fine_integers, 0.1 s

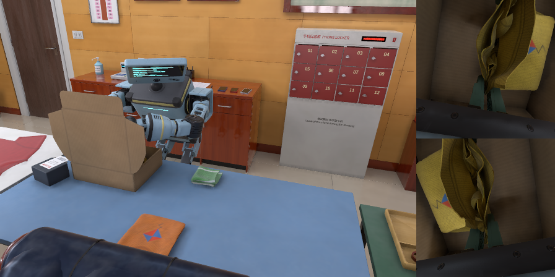R 600 -74 844, -12 21 -97, 99 -1 -13, 8. L 602 62 842, -12 -21 -97, -99 0 12, 7. Base. Camera 1675 810 1536, -87 -28 -41, -31 95 1
60022,-7365,84373,-20772,-20260,-841,835,60173,6199,84221,20637,-20451,904,713,0,0,0

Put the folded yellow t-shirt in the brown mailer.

61676,-7342,82578,-20917,-20485,-1251,555,61827,6223,82425,20775,-20674,1322,573,-1,16,0
